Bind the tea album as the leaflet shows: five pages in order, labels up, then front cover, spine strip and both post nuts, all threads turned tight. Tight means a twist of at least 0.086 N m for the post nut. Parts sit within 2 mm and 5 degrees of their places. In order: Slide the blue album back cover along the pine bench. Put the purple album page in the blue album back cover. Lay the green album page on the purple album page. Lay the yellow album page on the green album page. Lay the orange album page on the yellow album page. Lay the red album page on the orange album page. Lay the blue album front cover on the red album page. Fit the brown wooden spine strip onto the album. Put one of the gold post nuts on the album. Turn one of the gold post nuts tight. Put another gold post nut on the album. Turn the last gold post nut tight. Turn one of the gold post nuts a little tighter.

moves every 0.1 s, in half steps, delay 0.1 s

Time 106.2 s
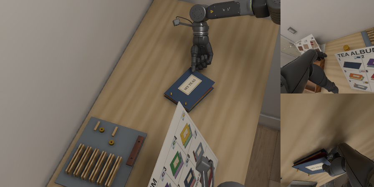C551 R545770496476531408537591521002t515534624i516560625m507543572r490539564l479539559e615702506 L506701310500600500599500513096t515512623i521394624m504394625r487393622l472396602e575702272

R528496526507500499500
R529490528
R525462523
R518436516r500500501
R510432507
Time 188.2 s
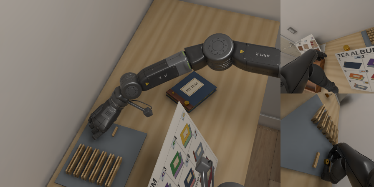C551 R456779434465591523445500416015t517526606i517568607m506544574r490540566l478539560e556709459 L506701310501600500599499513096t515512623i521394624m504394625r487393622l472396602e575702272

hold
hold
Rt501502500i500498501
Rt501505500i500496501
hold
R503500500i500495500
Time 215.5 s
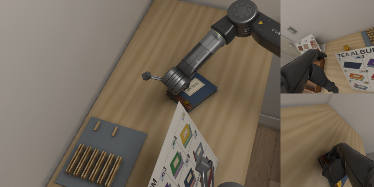C551 R524776472499600500535500594004t518533605i518560607m507544567r490540559l479540553e578699489 L506701310500600500599500513096t515512623i521394624m504394625r487393622l472396602e575702272

R500498497499610499500m500500497r500501498l500501498
R500498497499608499500e468516469
R500498497500608500500
R500498497500606500500t500506497m500501499r500501499l500501499
R500498500499606501500
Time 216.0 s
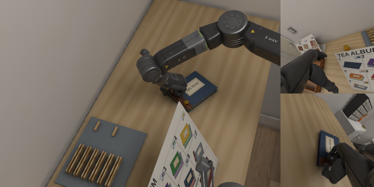C551 R523776472500600500598500522004t519533605i518560607m507544563r490541557l478541551e570704481 L506701310500600500599500513096t515512623i521394624m504394625r487393622l472396602e575702272

R500498500499606501500
R500498500500608500500r500501499
R500498500500606500500
R500498500500606500500
R500498500500608503500e563492556
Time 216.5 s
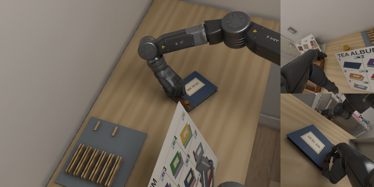C551 R523776472500600500573500432004t518533606i518560607m507545563r490543556l478542550e573708484 L506701310500600500599500513096t515512623i521394624m504394625r487393622l472396602e575702272

R501498501500608503500
R501498501500606503500
R501498501499602501500
R501498501499592501500
R500496500500570503500
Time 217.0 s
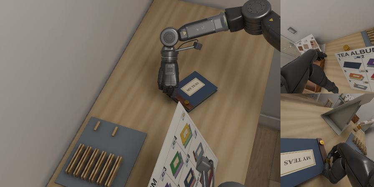C551 R522776472501600500488500401004t518533606i518560607m507545563r490543556l478542550e592706498 L506701310500600500599500513096t515512623i521394624m504394625r487393622l472396602e575702272

R501496499500548503500
R503496497501524501500
hold
hold
R501496499499500501500
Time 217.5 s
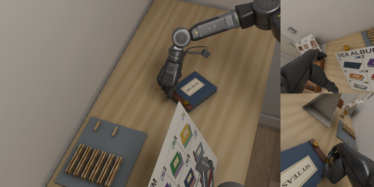C551 R522776472500600500459500409004t518533606i518560608m507545563r490543556l478542550e602704503 L506701310501600500599499513096t515512623i521394624m504394625r487393622l472396602e575702272

hold
hold
hold
R506496497503498500500t500503499i501496498
R507492496503492500500t499500500i500499500
R506484497500468500500t500499500i500501500
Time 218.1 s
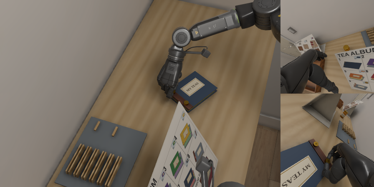C551 R522776472500600500460500409004t518533606i518560608m507545563r490543556l478542550e602704503 L506701310500600500599500513096t515512623i521394624m504394625r487393622l472396602e575702272

R503478497500440500500t500498500i500501499
R502484496500412500500t500497500i500502499
R502494496500392500500t500497500i499503500m500500502r500499502l500499501e404506448
R503498494501382499500m500499506r500497503l501497503
R503496494503380500500i500502500r500498506l500499504
